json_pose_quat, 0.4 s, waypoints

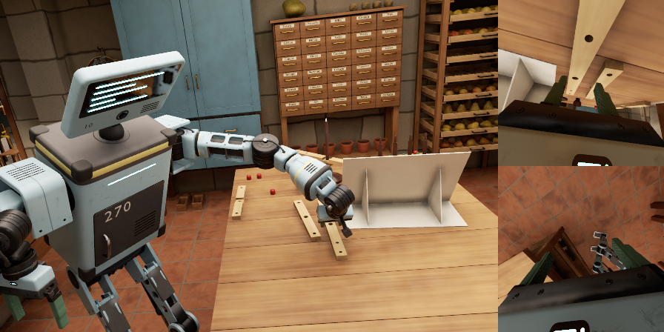R 313 -394 1027, 0 0 -100, -94 -34 0, 110. L 553 473 864, -40 50 -77, -79 -62 1, 52. Base. Camera 1097 -589 1567, -60 71 -36, 79 61 -11
{"right": {"position": [0.313, -0.394, 1.027], "rotation": [0.000, -0.819, 0.574, 0.000], "gripper": 0.110}, "left": {"position": [0.553, 0.473, 0.864], "rotation": [0.146, -0.844, 0.413, 0.309], "gripper": 0.052}, "base": [0.000, 0.000, 0.000]}

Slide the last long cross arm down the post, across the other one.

{"left": {"position": [0.551, 0.488, 0.818], "rotation": [0.164, -0.839, 0.420, 0.305]}}
